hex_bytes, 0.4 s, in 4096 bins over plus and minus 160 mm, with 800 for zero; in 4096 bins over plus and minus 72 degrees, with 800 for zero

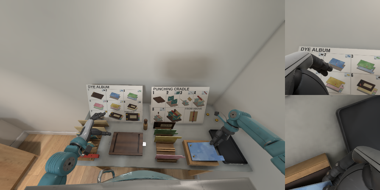R 434 637 198, -75 46 -48, 53 85 -2, 2, tips 14 38 124, 24 53 126, 6 56 126. L -201 485 253, 58 63 51, 42 31 -85, 96, tips 15 12 123, 21 -106 124, 4 -106 125. Base. Camera 716, 0 72 70, 100 0 0

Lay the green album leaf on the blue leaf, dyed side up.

76D8217037DE80A7CECCD80B7AA8107FA8717FF7FF866805800800800800800800000800800800800800800800800800800800800
